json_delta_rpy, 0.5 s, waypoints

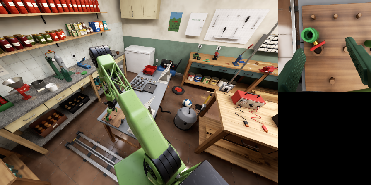R 757 137 123, 25 26 -93, 74 -67 1, 71. Base. Camera 13 154 1041, 65 -36 -67, -49 -87 0

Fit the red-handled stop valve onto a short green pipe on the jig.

{"arm": {"position": {"x": -10.9, "y": 33.7, "z": -27.1}, "rotation": {"roll": 0.4, "pitch": 0.7, "yaw": 4.0}}, "base": {"forward": 0.0, "left": -0.1, "turn_left": 0.0}}
